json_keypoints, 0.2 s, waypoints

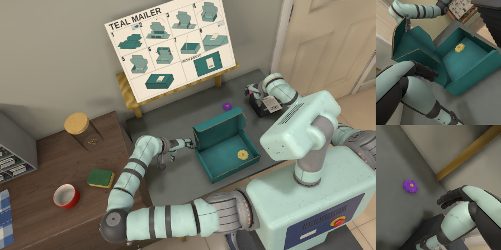R 557 -126 866, -2 -1 -100, 98 20 -2, 72, tips 13 -3 105, 18 81 105, 3 82 105. L 416 274 898, 2 -8 -100, -21 97 -9, 81, tips 13 10 103, 18 -88 104, 3 -89 106. Base. Camera -97 319 1876, 54 -10 -84, -36 -93 -12
{"right": {"points": [559.5, -125.2, 986.1, 512.2, -135.5, 867.0, 602.5, -116.7, 865.3], "thumb": [12.7, -3.3, 104.6], "index": [17.6, 81.4, 105.2], "middle": [3.4, 81.7, 105.2]}, "left": {"points": [413.8, 284.1, 1017.6, 405.0, 323.0, 893.8, 426.2, 225.0, 902.4], "thumb": [12.9, 10.2, 103.4], "index": [18.0, -88.5, 104.5], "middle": [3.1, -89.3, 105.5]}, "base": [0.0, 0.0, 0.000]}

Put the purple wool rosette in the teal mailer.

{"right": {"points": [604.1, -89.9, 976.1, 557.8, -99.8, 856.5, 648.7, -80.4, 855.8], "thumb": [12.8, -3.4, 104.6], "index": [17.8, 81.8, 104.9], "middle": [3.4, 82.1, 105.0]}, "left": {"points": [412.8, 283.4, 1018.0, 404.4, 322.3, 894.1, 425.6, 224.3, 902.8], "thumb": [13.2, 9.6, 103.4], "index": [18.2, -88.8, 104.0], "middle": [3.2, -89.3, 105.6]}, "base": [-0.1, 0.1, 0.000]}
